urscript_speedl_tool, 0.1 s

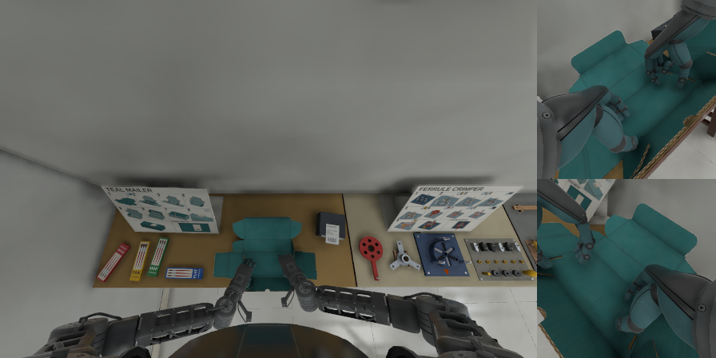R 62 920 -69, -13 99 -6, -33 1 94, 23, tips 15 19 124, 16 70 125, 6 43 74, -10 40 66. L -79 905 -102, 14 99 0, -26 3 -97, 41, tips 16 -22 124, 21 -77 126, 4 -77 125, -13 -77 122. Base. Head 0 69. Camera 1696, 0 93 36, 100 0 0

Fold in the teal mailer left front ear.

speedl(in_tool([0.000, 0.000, 0.000, 0.00, 0.00, 0.00]), a=5) # right
rq_move(235) # right
set_thumb([0.000, 0.000, 0.000]) # right
set_index([-0.001, 0.012, 0.000]) # right
set_middle([0.000, 0.000, 0.000]) # right
set_ring([0.000, 0.000, 0.000]) # right
speedl(in_tool([-0.042, -0.049, -0.101, 0.00, 0.00, 0.00]), a=5) # left
rq_move(133) # left
set_thumb([-0.006, 0.014, -0.001]) # left
set_index([0.000, 0.000, 0.000]) # left
set_middle([0.000, 0.000, 0.000]) # left
set_ring([0.000, 0.000, 0.000]) # left
set_base([0.000, 0.000, 0.00])
set_head([0.00, 0.00])
